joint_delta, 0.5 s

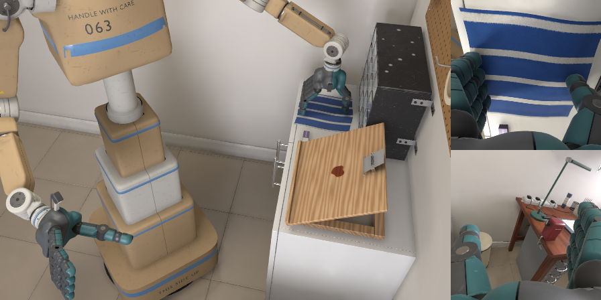R joints -10 20 85 126 -29 -36, 542 -293 973, 91 39 -9, 40 -87 29, 156, tips 0 -96 181, 43 93 184, 14 93 184, -14 93 184, -43 93 184. L joints -5 55 60 61 -69 -160, 275 700 830, -1 0 -100, 66 75 -1, 139, tips 0 84 181, 43 -81 184, 14 -81 184, -14 -81 184, -43 -81 184. Torso joints 689. Camera 1192 -310 1920, -60 36 -71, 53 85 -1

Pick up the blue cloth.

R501500499500500500500 L503496493495504497501t500501499i500500500m500500500r500500500l500500500
